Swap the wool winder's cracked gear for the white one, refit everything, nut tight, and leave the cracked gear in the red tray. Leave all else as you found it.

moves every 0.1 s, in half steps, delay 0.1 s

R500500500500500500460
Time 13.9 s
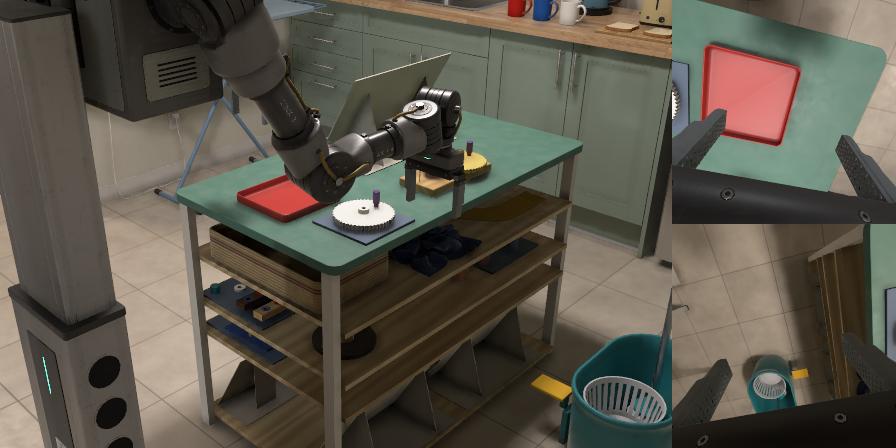C526 R547674621500600500429500571110e490631572 L443657721500600500429500571110e389562718

R482498503506496498460
R454496509514490491460
R421494514521484487460
R403492518525480483460
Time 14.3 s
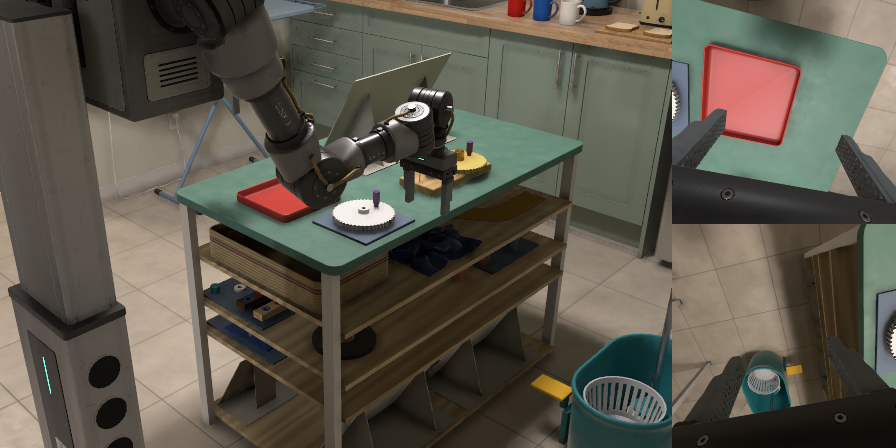C526 R542674622503600505427499568074e486633571 L444657721500600500429500571110e389562718

R393490518529478480473
R393492518529476480500
R393492520529476482500
R395492520529476482500
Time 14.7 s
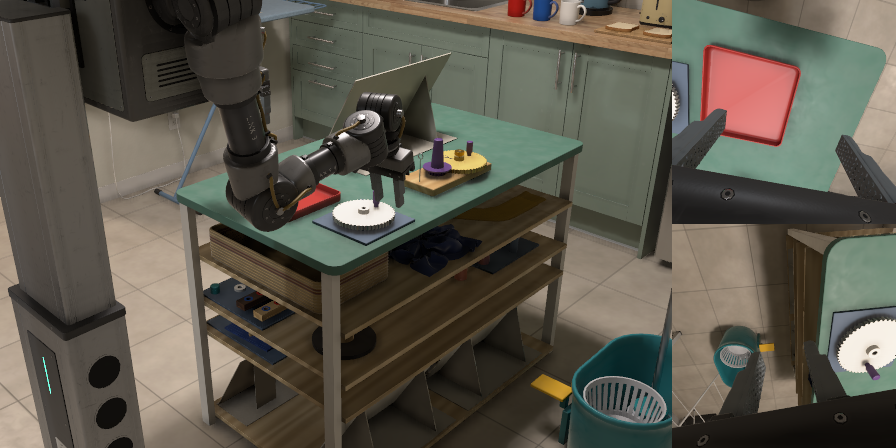C526 R522672626513596524417497556040e465640564 L443657721500600500429500571110e389562718

R395490520529476480500
R393488520531478480500
R403488519529478482500
R417492517523482487500e583504373
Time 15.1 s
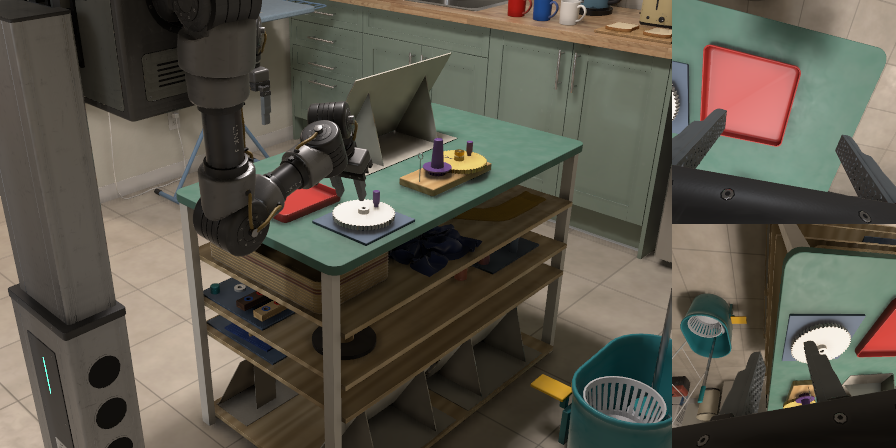C526 R502669630520587544410499543040e453644547 L443657721500600500429500571110e389562718

R444498509516486493500e585496411
R472502504e548494457 L502500500
Re509498487
R496502502e494502498
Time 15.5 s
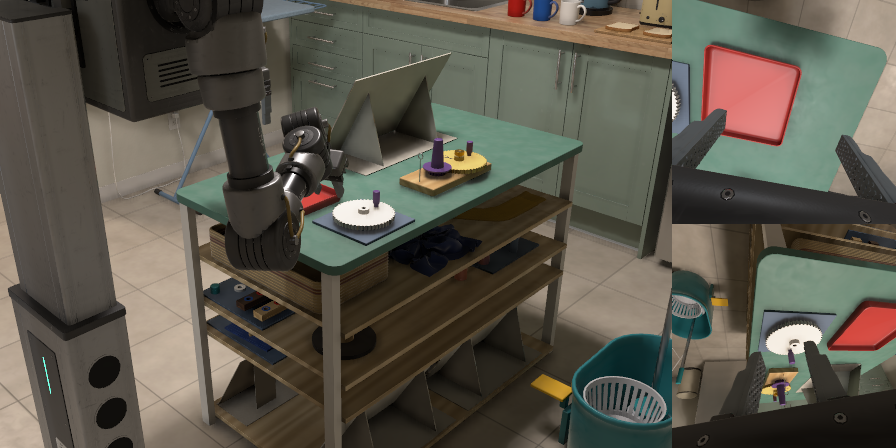C526 R493668631521582553407500536040e468644529 L444657721500600500429500571110e389562718

R498502500500500500500e494502498
Re498502498
hold
R502500500
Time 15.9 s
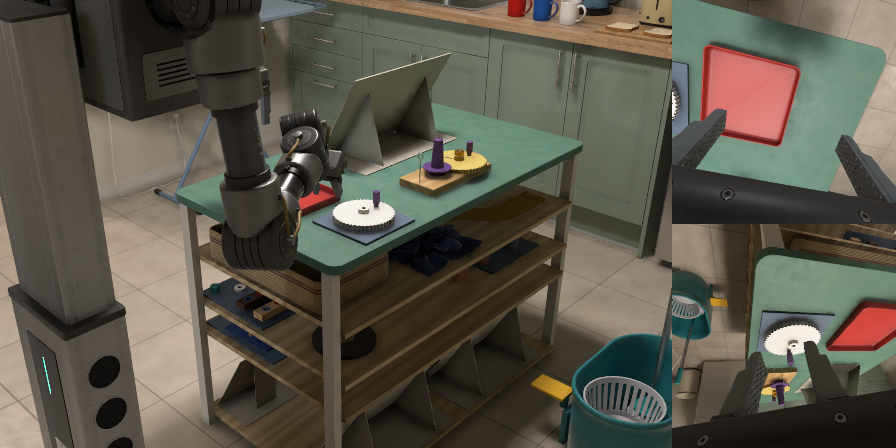C526 R493669631521582554407500536040e467644529 L443657721500600500429500571110e389562718

B500500495
B500500488
B500500478
B500500470
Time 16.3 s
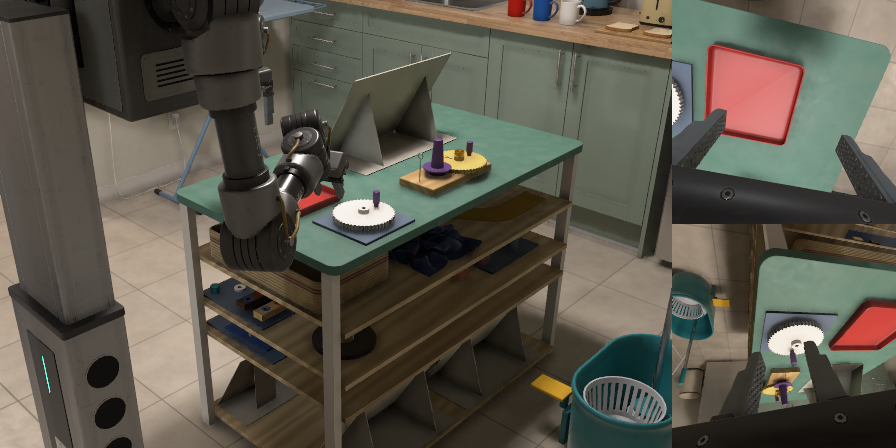C526 R494669630522582553407500538040e466644528 L446657720500600500431500572110e391562718

L504500498 B500500461
L504500498 B500500453
R502500498 L504500498 B500500446
B500500440
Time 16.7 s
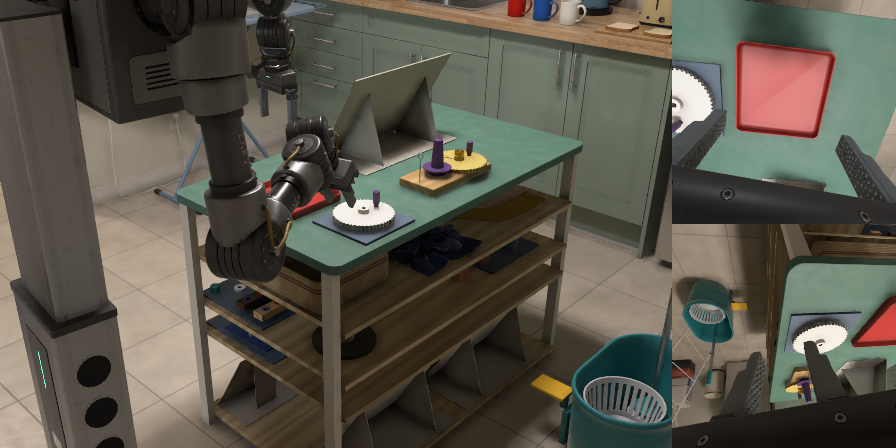C526 R500669618528582550413500548040e462644521 L464657713500600500440500580110e406562718

R500500498 B500500433
B500500427
L502498498 B500500423
B500500419
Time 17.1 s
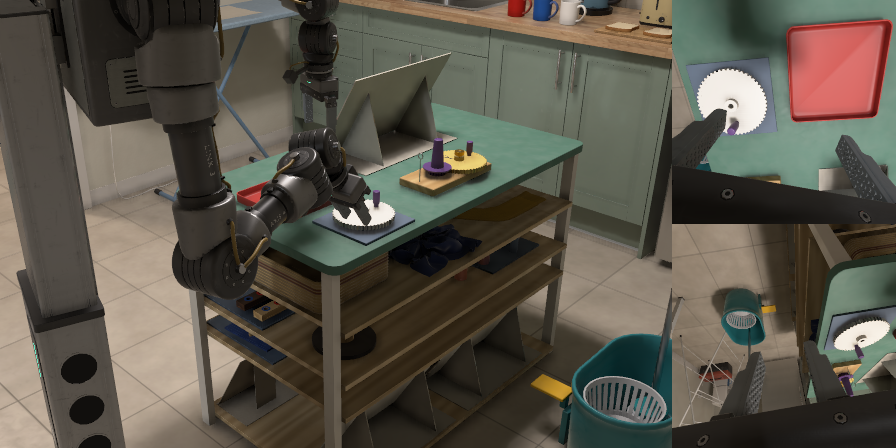C526 R508669597537582544424500564040e451644510 L491657697500600500456500590110e434562714

R500500498 B500500417
B500500415
B500500413
B500500411
